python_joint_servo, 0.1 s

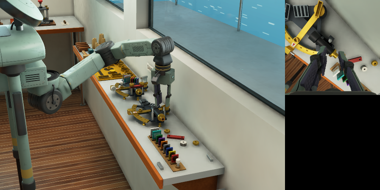R joints -24 110 72 94 73 107 68, 676 -206 118, 6 5 -100, 61 -79 0, 29. Torso joints 587. Base. Camera -28 -1547 776, 38 84 -38, 91 -41 1
arm.servo_j([-0.424, 1.913, 1.263, 1.644, 1.268, 1.867, 1.183])
arm.gripper.move(0.029)
torso.move(0.587)
base.move(0.000, 0.000, 0.000)

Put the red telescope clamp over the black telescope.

arm.servo_j([-0.327, 1.886, 1.260, 1.577, 1.294, 1.870, 1.580])
